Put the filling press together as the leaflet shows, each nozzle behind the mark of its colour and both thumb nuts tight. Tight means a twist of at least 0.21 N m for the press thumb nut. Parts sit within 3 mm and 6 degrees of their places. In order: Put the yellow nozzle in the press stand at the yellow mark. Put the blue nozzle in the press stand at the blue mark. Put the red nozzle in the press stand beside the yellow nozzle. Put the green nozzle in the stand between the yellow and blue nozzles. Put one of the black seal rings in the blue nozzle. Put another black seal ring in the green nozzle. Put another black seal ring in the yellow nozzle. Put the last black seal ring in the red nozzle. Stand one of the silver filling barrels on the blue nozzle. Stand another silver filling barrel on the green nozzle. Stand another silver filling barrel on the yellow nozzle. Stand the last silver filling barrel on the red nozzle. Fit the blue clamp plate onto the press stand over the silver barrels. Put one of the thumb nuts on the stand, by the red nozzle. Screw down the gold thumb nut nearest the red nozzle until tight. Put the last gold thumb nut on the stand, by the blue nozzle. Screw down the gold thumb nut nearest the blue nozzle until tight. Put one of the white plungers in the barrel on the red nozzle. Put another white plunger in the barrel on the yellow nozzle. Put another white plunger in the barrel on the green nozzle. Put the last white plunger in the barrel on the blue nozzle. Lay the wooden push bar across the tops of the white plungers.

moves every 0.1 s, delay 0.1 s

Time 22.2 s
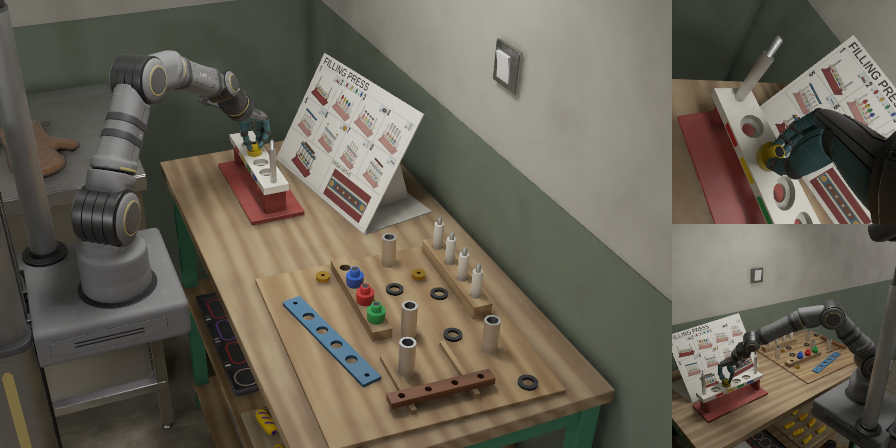C533 R451746716497600502569501572014t512524604i518551605m503549605e408666626

hold
R499500498
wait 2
Rt501504499i500497499m500499500
Rt500499500i500499500m500499500
Ri500501500m500501500
Rt500498500i500502500m500502500
Rt500498500i500503500m500503500
Rt500497500i500503500m500504500
Rt500493500i500509500m500511500
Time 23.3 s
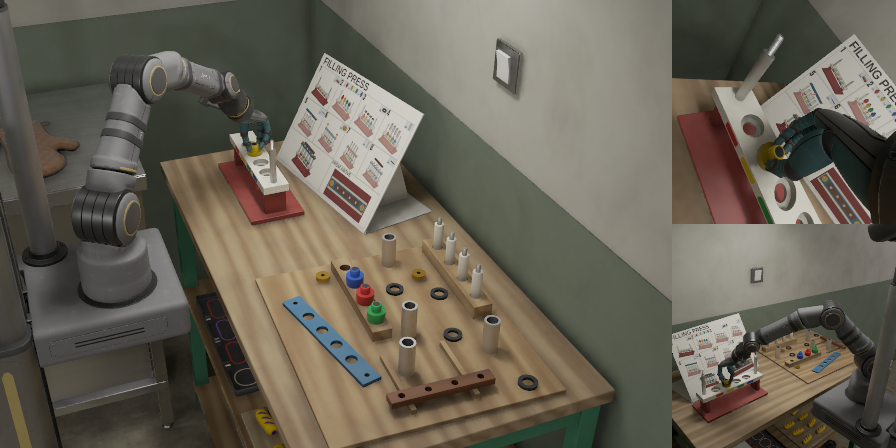C533 R451746716497600502569501572020t512521605i518554606m503552605e408666626

Rt500495500
Rm500508500
hold
hold
Rt501500500
R500494497
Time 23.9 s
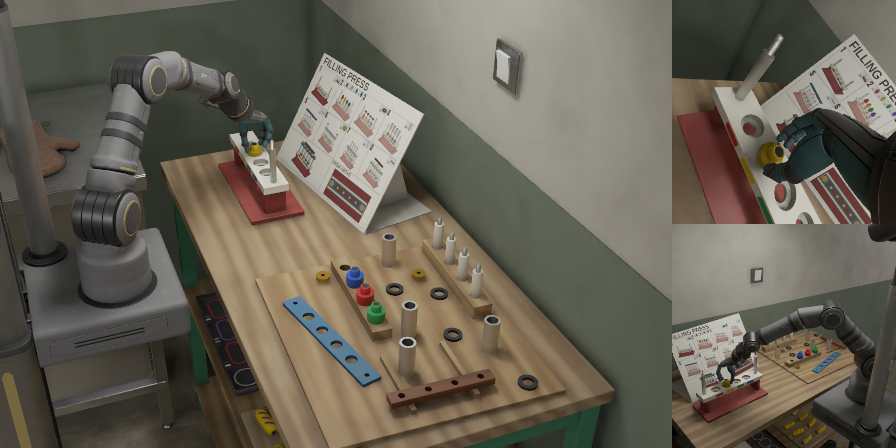C533 R451746716497600502569501572034t512516604i518562606m503563605e408666626

R501483497
R511476491
R527477483500501500500
R543485473500502500500
R555495467500503500500
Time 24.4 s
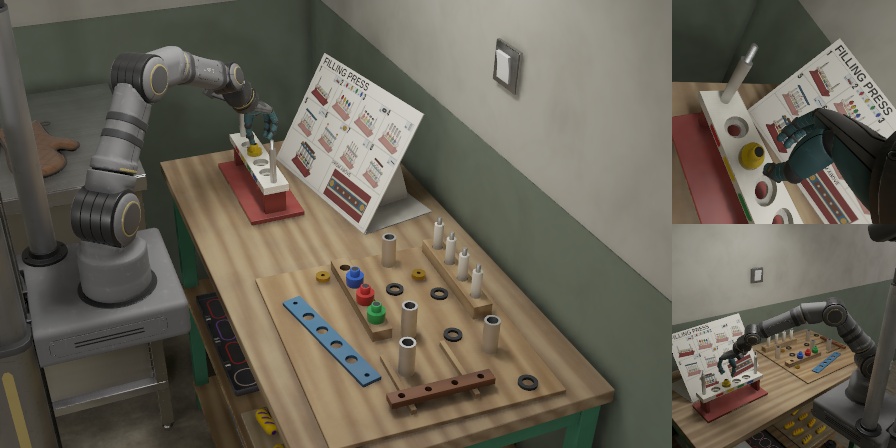C533 R459738712497600502570501572034t513516604i518562606m503563605e412663622

R558501462
R557504458499503499500
R553504452
R547505446499503499500
R541505441
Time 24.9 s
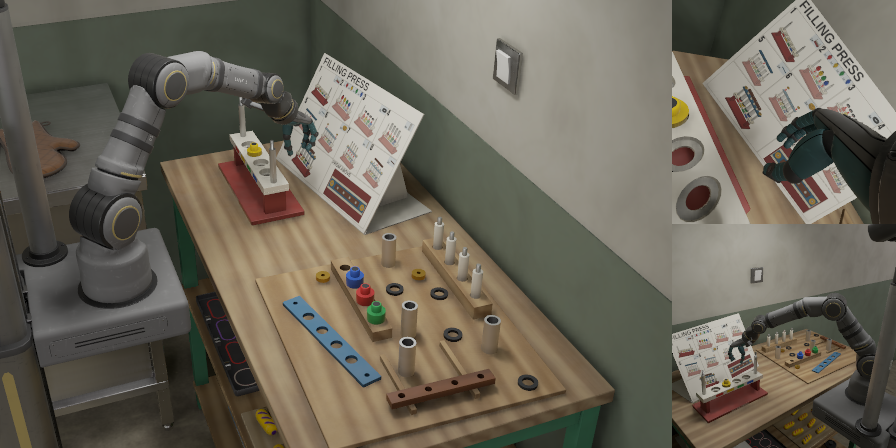C533 R483739694498600501572501569034t513516604i518562606m503563605e421662614

R535505437500503500500
R530505434500503500500
R526505432500503499500
R523505431500503499500
R520506430
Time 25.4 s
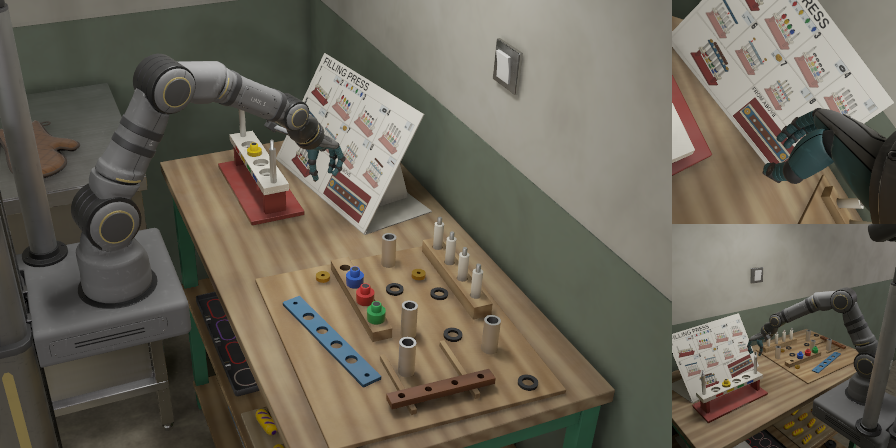C533 R496741667499600502575500566034t513516604i518562606m503563605e425658600

R518506429499503500500
R516505428
R515505427499503500500
R515505427
R514506427500503500500
